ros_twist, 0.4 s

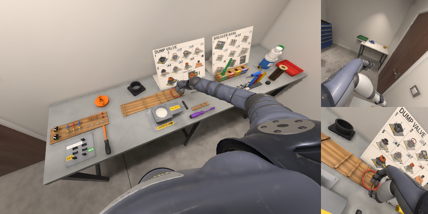R 585 -370 926, 0 0 -100, 100 1 0, 19, tips 15 29 125, 23 64 126, 7 64 125, -10 40 66, -21 39 59. L 398 404 1463, 74 40 -54, 48 -88 0, 96, tips 15 12 123, 21 -106 124, 4 -106 125, -13 -107 122, -28 -104 102. Base. Head -22 57. Camera 115 -27 1615, 50 -21 -84, -38 -92 0

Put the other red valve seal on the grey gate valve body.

right_twist: {linear: {x: 0.005, y: -0.010, z: -0.080}, angular: {x: -0.01, y: -0.02, z: 0.00}}
right_gripper: {position: 0.020}
right_thumb: {thumb_x: 0.000, thumb_y: 0.000, thumb_z: 0.000}
right_index: {index_x: 0.000, index_y: 0.000, index_z: 0.000}
right_middle: {middle_x: 0.000, middle_y: 0.000, middle_z: 0.000}
right_ring: {ring_x: 0.000, ring_y: 0.000, ring_z: 0.000}
right_little: {little_x: 0.000, little_y: 0.000, little_z: 0.000}
left_twist: {linear: {x: 0.000, y: 0.000, z: 0.000}, angular: {x: 0.00, y: 0.00, z: 0.00}}
left_gripper: {position: 0.096}
left_thumb: {thumb_x: 0.000, thumb_y: 0.000, thumb_z: 0.000}
left_index: {index_x: 0.000, index_y: 0.000, index_z: 0.000}
left_middle: {middle_x: 0.000, middle_y: 0.000, middle_z: 0.000}
left_ring: {ring_x: 0.000, ring_y: 0.000, ring_z: 0.000}
left_little: {little_x: 0.000, little_y: 0.000, little_z: 0.000}
cmd_vel: {linear: {x: 0.000, y: 0.000}, angular: {z: 0.000}}
head: {pan: 0.00, tilt: 0.00}
